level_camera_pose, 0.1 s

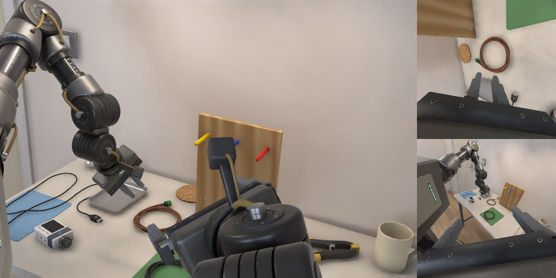R 5 340 551, -28 34 90, 85 -35 39, 110. L -157 671 1181, 36 79 51, -61 61 -51, 24. Camera 791, 2 41 91, 100 -4 0
R501585388472534590585465539110 L461668545536579551439561449024

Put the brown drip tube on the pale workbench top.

done
